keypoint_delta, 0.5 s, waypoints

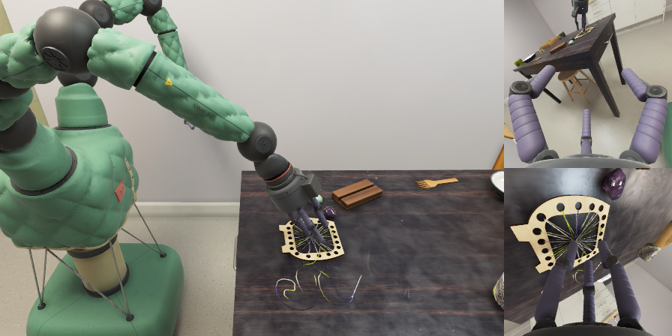R 135 516 531, 53 84 -11, 72 -37 59, 37. L -153 513 1040, 46 11 -88, -88 -4 -47, 102. Camera 1293, -1 55 83, 100 1 0

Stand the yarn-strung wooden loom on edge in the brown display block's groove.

R548462559362517524382560527 L500500500
